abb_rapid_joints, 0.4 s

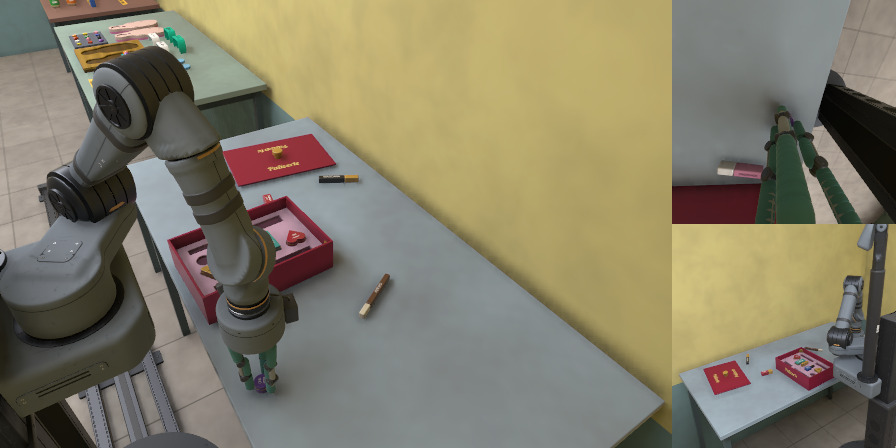R joints -57 119 37 123 -6 24 -28, 289 -146 25, 0 1 -100, -65 -76 0, 28. Torso joints 721. Base. Camera 152 -615 755, 41 66 -63, 85 -53 0
MoveAbsJ [-56.6,119.3,36.7,123.0,-6.2,23.9,-28.4], vmax, fine, tool0;
g_MoveTo 27.9;
Set_torso [720.5];
Set_base [0.0,0.0,0.0];

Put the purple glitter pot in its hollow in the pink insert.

MoveAbsJ [-56.6,118.8,30.3,124.9,-7.5,29.0,-29.7], vmax, fine, tool0;
g_MoveTo 22.1;
